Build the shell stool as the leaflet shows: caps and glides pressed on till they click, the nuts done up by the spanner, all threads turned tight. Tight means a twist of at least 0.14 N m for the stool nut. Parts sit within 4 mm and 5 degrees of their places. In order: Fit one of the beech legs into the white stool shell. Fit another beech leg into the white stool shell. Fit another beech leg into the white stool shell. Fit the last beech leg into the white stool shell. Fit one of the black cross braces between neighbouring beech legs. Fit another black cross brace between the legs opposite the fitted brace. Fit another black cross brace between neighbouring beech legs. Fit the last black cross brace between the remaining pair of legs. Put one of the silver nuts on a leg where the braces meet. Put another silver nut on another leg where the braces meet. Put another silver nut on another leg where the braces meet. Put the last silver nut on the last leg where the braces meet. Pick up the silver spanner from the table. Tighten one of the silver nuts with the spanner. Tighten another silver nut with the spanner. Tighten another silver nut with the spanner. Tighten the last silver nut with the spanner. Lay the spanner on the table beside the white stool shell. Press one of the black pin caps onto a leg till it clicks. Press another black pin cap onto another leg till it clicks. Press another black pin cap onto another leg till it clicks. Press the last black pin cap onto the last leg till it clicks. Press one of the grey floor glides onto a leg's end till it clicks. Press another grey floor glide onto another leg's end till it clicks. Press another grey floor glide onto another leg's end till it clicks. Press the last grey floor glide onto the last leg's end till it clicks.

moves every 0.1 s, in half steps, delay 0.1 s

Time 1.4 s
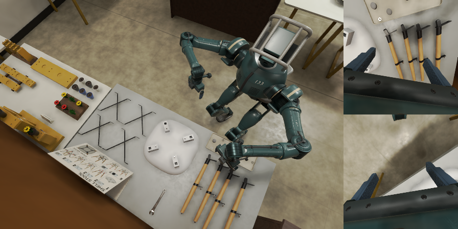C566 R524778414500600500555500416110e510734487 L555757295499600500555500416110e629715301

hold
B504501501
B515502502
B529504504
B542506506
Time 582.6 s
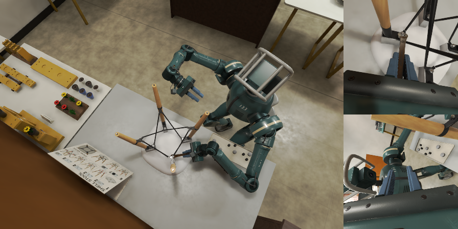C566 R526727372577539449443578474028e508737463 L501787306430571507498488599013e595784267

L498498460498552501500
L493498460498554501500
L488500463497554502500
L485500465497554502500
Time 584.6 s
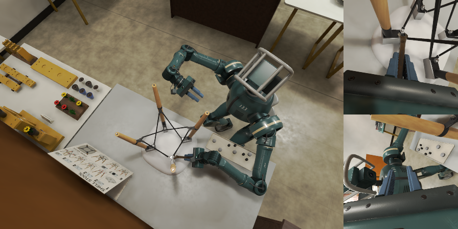C566 R526727372577539450443578474028e508737463 L503787304431571515511489599013e600781264

L501502513498486501500
L500502528498470501500
L496498533500464500500
L495500528500466500500
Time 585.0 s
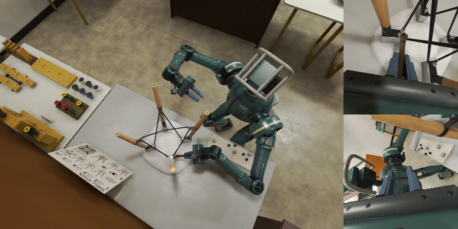C566 R526727372577539449443578474028e508737463 L503787309429570501492490599013e594782266

L494502522500470500500
L491500517500476500500
L491500508502484499500
L493500500
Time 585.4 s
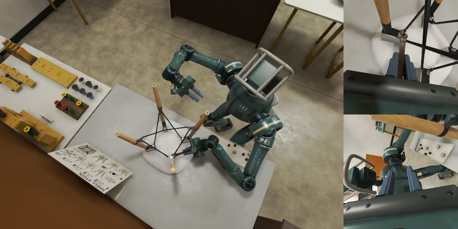C566 R526727372577539449443578474028e508737463 L501787312430570488473489596013e586783270

L496498493500506500500
L501498481500520500500
L504500470500536500500
L502498464500546500500
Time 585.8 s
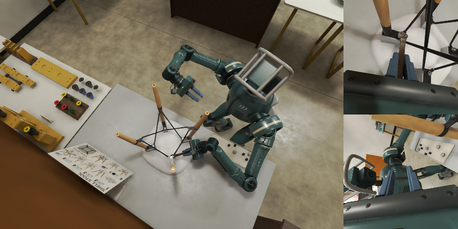C566 R526727372577539449443578474028e508737463 L501787308429570500488489599013e592782267

L501498462500550500500
L498498460498552501500
L494498462497554502500
L488498463496554500500
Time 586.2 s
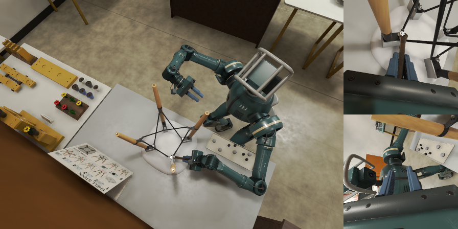C566 R526727372577539449443578474028e508737463 L501787300436571529530488595013e600781264

L485500465497554502500
L481500467497552502500
L478500469497550502500
L481500474497544502500
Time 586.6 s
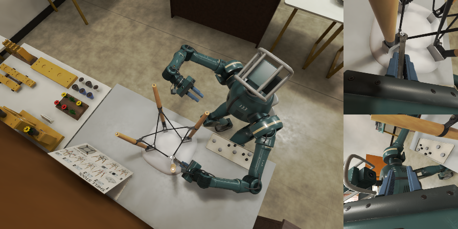C566 R526727372577539449443578474028e508737463 L497787293453571552566489574013e590779267

L492500482498526501500
L511500491498502501500
L525500507498474501500
L531500526498450501500
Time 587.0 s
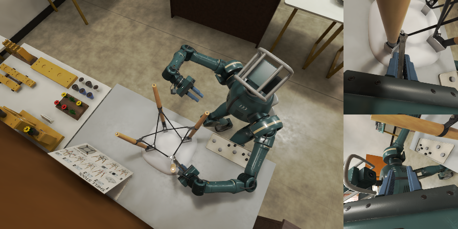C566 R526727372577539449443578474028e508737463 L498787291454572553568490572013e591779267

L531498542500434500500e575514478
L526498550501428502500
L514500549501434502500
L504504544503444501500
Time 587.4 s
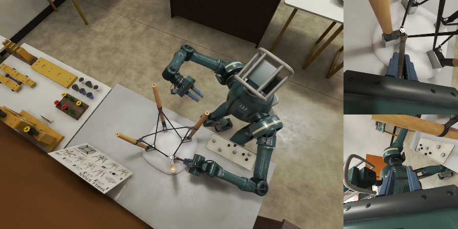C566 R526727372577539450443578474028e508737463 L503787301434571524525491596013e602781263

L501502525503468501500
L500500507502490499500
hold
hold
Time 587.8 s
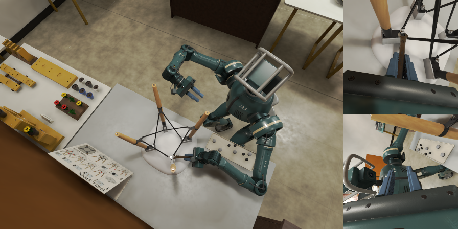C566 R526727372577539450443578474028e508737463 L503787304431571515511489599013e600781264

L499500514500484500500
L499498526500470500500
L497498532500464500500
L494500526500466500500
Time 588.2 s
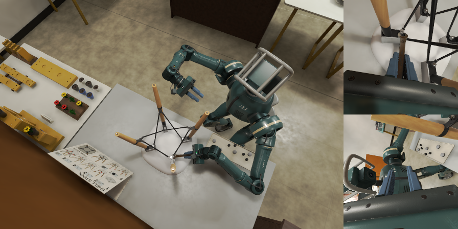C566 R526727372577539449443578474028e508737463 L503787309429570502492489599013e595782266

L492502523500470500500
L490500519500474500500
L492500509500484500500
L493500500
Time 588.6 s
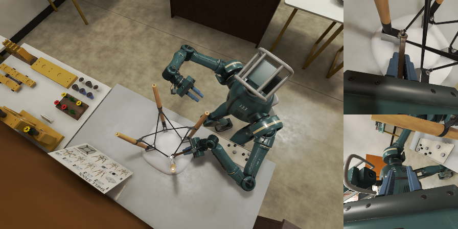C566 R526727372577539449443578474028e508737463 L501787312430570487472490596013e585782270

L497500490503508501500
L501500481501520502500
L503500473500534500500
L502498464499546498500
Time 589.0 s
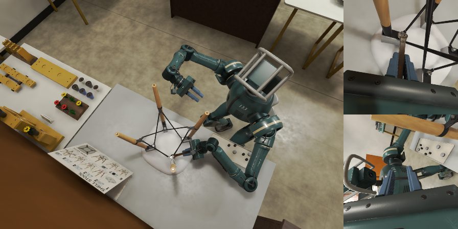C566 R526727372577539449443578474028e508737463 L501787309429570499488489599013e592782267

L501496462497550499500
L498498460498552501500
L493498460498554501500
L488500463497554499500
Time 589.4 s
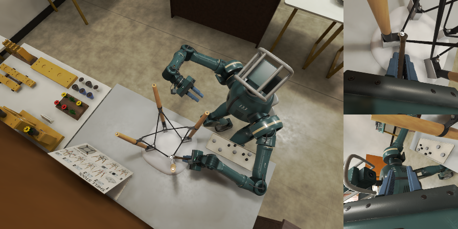C566 R526727372577539449443578474028e508737463 L500787300435571529529488595013e600781264

L485500465496554500500
L482502469497552502500
L479502471497552502500
L480502473498548501500
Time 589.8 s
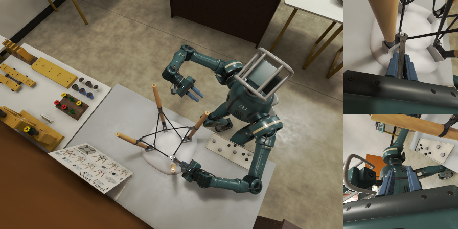C566 R526727372577539449443578474028e508737463 L497787293453571552566489575013e590779267

L494502481498528501500
L512500493497502502500
L525500507498474501500
L530498524500452500500
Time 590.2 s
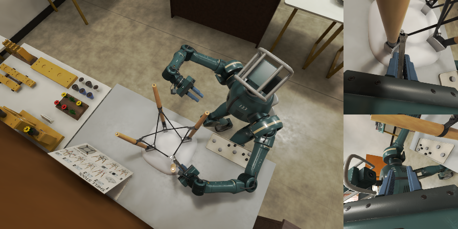C566 R526727372577539449443578474028e508737463 L498787292455572553569490572013e591779267

L532498539500436500500
L525498548500430500500
L514500549501434502500
L505504545501442502500
